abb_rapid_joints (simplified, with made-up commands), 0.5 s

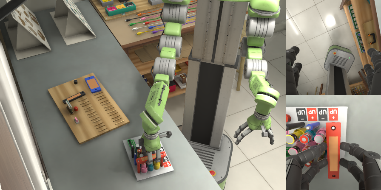R joints -6 44 34 20 41 -121 10, 677 -136 103, 1 -1 -100, 80 61 0, 22, tips 19 -18 146, 18 20 147, -18 19 147, -18 -19 147. L joints 11 -16 94 38 112 158 -151, 490 274 160, 0 0 -100, 31 -95 0, 126, tips 18 74 147, 18 -74 147, -18 -74 147, -18 74 147. Torso joints 796. Base. Camera 1603 145 1415, -68 -23 -70, -31 95 -1
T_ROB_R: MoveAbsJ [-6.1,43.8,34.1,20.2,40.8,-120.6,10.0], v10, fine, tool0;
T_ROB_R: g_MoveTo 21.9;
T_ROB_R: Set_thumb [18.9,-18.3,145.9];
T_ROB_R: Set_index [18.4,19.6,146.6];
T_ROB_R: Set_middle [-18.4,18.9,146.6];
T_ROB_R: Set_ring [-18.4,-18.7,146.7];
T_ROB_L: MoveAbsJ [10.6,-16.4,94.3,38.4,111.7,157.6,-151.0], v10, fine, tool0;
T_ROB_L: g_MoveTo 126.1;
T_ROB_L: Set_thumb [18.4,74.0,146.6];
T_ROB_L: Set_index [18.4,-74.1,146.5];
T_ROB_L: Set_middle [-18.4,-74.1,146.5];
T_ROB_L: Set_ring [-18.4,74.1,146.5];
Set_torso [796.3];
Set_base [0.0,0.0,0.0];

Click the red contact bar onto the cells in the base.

T_ROB_R: MoveAbsJ [-5.2,41.0,38.5,20.9,43.1,-124.5,11.1], v40, fine, tool0;
T_ROB_R: g_MoveTo 30.7;
T_ROB_R: Set_thumb [18.9,-22.2,145.1];
T_ROB_R: Set_index [18.4,23.4,145.7];
T_ROB_R: Set_middle [-18.4,22.7,145.7];
T_ROB_R: Set_ring [-18.4,-23.5,145.9];
T_ROB_L: MoveAbsJ [10.6,-16.3,94.3,38.4,111.7,157.6,-151.0], v10, fine, tool0;
